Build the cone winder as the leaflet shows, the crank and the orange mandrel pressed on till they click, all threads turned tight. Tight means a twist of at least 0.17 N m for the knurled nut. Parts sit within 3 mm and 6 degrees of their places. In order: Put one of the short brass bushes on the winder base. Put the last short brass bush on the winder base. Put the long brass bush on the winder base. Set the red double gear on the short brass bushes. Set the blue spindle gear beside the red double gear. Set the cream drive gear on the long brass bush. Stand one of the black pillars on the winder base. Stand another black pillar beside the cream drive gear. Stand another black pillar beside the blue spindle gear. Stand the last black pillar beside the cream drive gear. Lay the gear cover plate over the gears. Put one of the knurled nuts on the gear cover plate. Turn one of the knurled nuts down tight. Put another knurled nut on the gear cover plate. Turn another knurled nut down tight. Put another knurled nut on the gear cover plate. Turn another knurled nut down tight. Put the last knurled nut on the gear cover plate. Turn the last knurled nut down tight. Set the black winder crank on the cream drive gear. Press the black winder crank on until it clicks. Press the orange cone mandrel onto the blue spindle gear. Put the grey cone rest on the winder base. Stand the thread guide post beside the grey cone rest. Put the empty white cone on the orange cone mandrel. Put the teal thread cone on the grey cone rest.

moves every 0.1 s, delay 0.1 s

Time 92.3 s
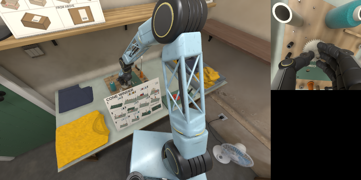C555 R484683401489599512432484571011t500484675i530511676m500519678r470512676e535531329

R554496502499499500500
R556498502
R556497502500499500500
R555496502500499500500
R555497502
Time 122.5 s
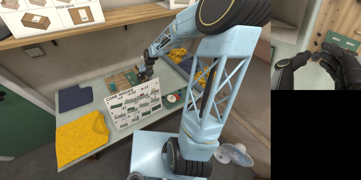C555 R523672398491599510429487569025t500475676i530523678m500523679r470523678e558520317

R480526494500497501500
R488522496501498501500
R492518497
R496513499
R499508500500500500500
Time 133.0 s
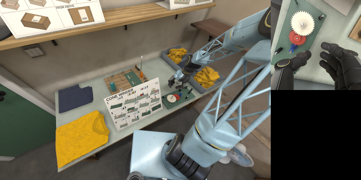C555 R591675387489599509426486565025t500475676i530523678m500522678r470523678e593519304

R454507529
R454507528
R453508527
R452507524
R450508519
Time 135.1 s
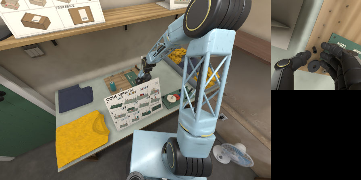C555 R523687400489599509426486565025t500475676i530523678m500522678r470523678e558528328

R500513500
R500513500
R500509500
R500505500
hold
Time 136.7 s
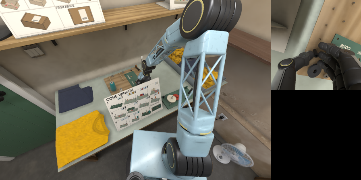C555 R523693400489599509426486565010t500483675i530515677m500516678r470515677e557531332

R501493500i500499500m500495498r500499500
R505486501i500499500
R512482503500499500500r500499500
R526483508500497500500m500494499
R539487511500495500500
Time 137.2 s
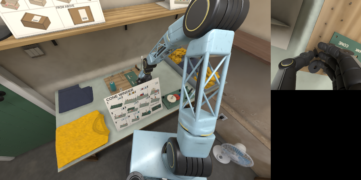C555 R525688401489599509425486565009t500484675i530513677m500517678r470514677e560528329

R549490513500494500500
R553491512500494500500
R555491508500495500500
R555490501500496500500
R551488486
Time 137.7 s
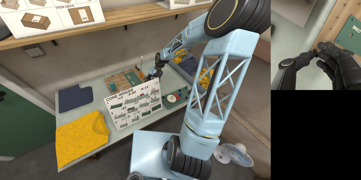C555 R549682406489599508419486558009t500484675i530513677m500516679r470513677e576528326

R543487472
R531486459500502500500
R521487451499503500500
R514488446499504500500
R512489445
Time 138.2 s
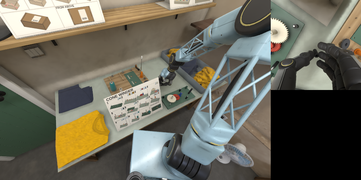C555 R569676391488599509420486558009t500484675i530513677m500516679r470513677e585519310

R514490446500498500500
R516492449499493500500
R514495458499487500500
R510498467499483500500
R507500474499481500500i500499500m500493497r500499500
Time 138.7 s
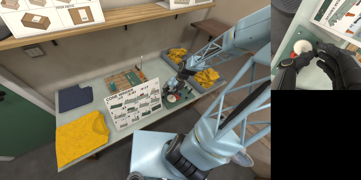C555 R576671364488599508415486551009t500484675i530513677m500516679r470513677e583510289

R506501477499480500500
R505502479499480500500
R505503481499481500500
R504505484500483500500
R504507487500486500500
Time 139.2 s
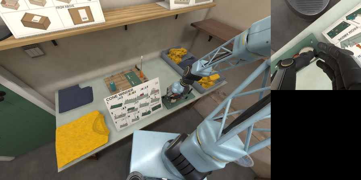C555 R579672352486599503403486519009t500484675i530512677m500516678r470513677e586509283

R502509492499490500500
R501509497499493500500
R500508499500496500500
R500505499
R500503499
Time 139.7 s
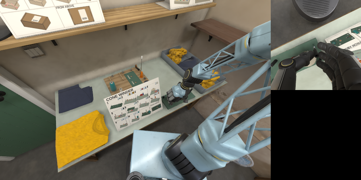C555 R580676348486599500401486502009t500484675i530512677m500516678r470513677e590511285

hold
hold
hold
R501502500500500501500
R501505500500500502500
R501507500500500502500
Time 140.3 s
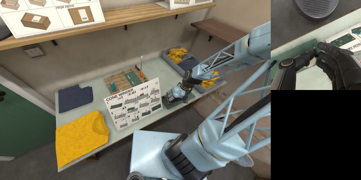C555 R580677348485599500401485502009t500484675i530512677m500516678r470513677e591511286

R500506500
R500505500
R500504500
R500506500
R500507500
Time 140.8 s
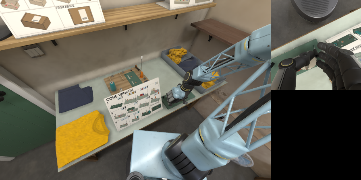C555 R580680348484599500401484502009t500484675i530512677m500516678r470513677e594513288

R500511500
R500513500
R500516500
R500516500
R500515500
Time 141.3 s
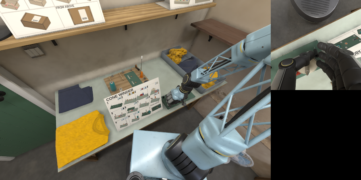C555 R580686348484599500401484502009t500484675i530512677m500516678r470513677e598516294

R500511499500500500500
R500507499
R500504500
hold
hold
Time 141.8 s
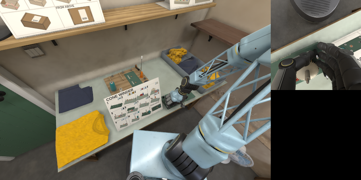C555 R580692348483599500401483502009t500484675i530512677m500516678r470513677e600519299

hold
R500499500
hold
R500499500
hold
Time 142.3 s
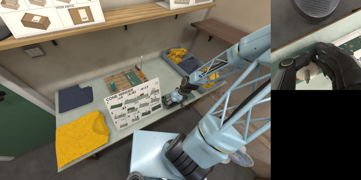C555 R580691348484599500401483502009t500484675i530512677m500516678r470513677e600519299

R500501500
hold
R500502500
hold
R500501500
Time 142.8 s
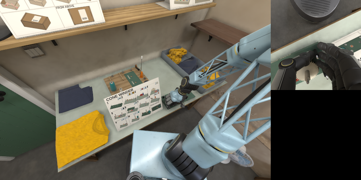C555 R580692348483599500401483502009t500484675i530512677m500516678r470513677e600519299

R500501500
R500502500
hold
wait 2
R500500500
R500499500
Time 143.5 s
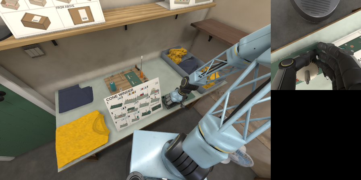C555 R580692348483599500401483502009t500484675i530512677m500516678r470513677e600519299

hold
hold
R500501500
R500502500
hold
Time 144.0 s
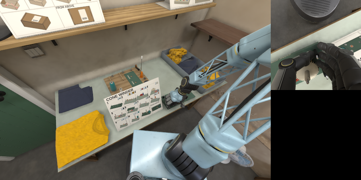C555 R580692348483599500401483502009t500484675i530512677m500516678r470513677e600519299

R500502500
hold
R501503500
hold
hold
Rr500498499
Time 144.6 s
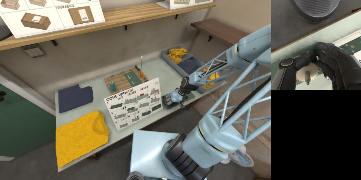C555 R580693348483599500401483502009t500484675i530512677m500516678r470514677e601520300

hold
R500501500
hold
Rt500502500m500494499
Rt500501500m500498500r500499500
Rt500499500m500501500r500501500
Ri500501500
Rt500499500i500502500m500501499r500501500
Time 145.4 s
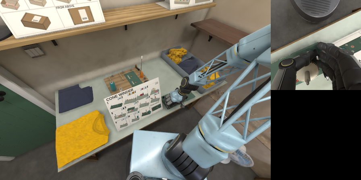C555 R580692348484599500401483502010t500484675i530512677m500517679r470514677e601520300

Rt500499500r500501500
Rt500496500i500504500m500503500r500504500
Rt500495500i500504500m500504500r500504500
Ri500504500m500503500
Ri500504501m500501500r500502501
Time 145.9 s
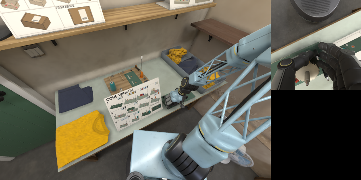C555 R580693348483599500401483502016t500481675i530516677m500520678r470517677e601520300

R500499500m500499500r500502501
R500492500t500499500
R499482500t500498500i500503500m500501500r500503500
R497472503t500494500i500506500m500505500r500506500
R494468509t500491500i500509500m500508500r500509500
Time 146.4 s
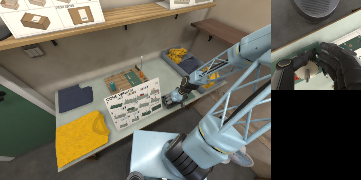C555 R580689348484599500401484502020t500478676i530520678m500521678r470520678e599518297

R491471523t500489500i500511500m500510500r500511500
R489479537t500488500i500512500m500511500r500511500
R491489544499498500500t500488500i500512500m500512500r500512500
R494496543500497500500t500487500i500512500m500512500r500512500
R495501541500494499500t500487500i500511500m500512500r500512500
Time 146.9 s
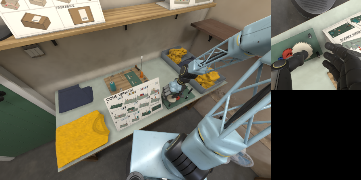C555 R576677361484599500401484501048t500464676i530535678m500535678r470535678e594515294

R494504539501491497500t500487500i500512500m500512500r500512500
R488507538501488496500t500488500i500512500m500512500r500512500
R482507535501486495500t500488500i500512500m500512500r500512500
R474508533502484495500t500488500i500511500m500511500r500511500
R467508530502483494500
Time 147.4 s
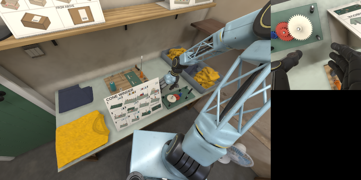C555 R571679381489599497402489484083t500447676i530552678m500552678r470553678e594522310

R462508527503482494500
R459508525503482495500
R457509522503486496500
R455508521502491497500
R453508519501495498500
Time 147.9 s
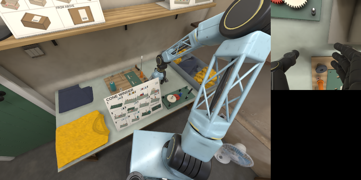C555 R552683395498600499411498455098t500438676i530559678m500559678r470560678e583528325

R453507519
R453506518
R453505518
R455504518
R457504519
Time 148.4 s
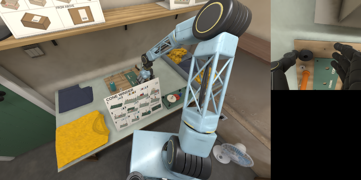C555 R528687406501600499413500451098t500438676i530559678m500559678r470560678e570536337

R460504520
R461505521
R465504524
R469504526
R478503525
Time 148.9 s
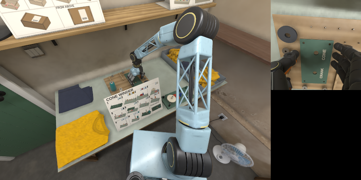C555 R507689417501600499413500451098t500438676i530559678m500559678r470560678e559545347

R486503523
R492502521
R495503518
R497503514
R500503508
